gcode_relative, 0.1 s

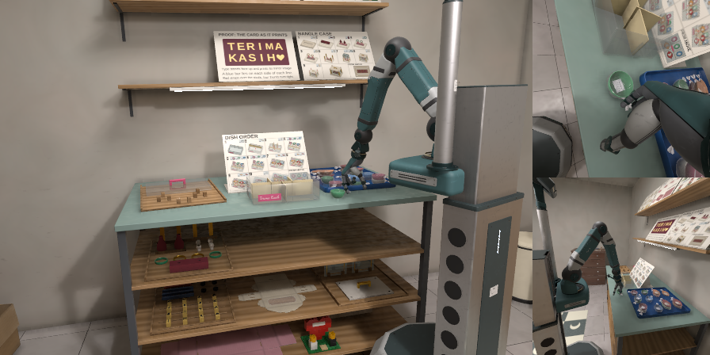R 433 65 45, -35 -15 -93, 89 27 -38, 50, tips 15 3 125, 15 91 126, 6 43 74. Base. Camera -766 1222 466, 84 -49 -22, -51 -86 -3

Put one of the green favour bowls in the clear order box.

G91 G1 X7.0 Y-1.7 Z-0.7 A0.0 B0.0 C-0.5 S49.6
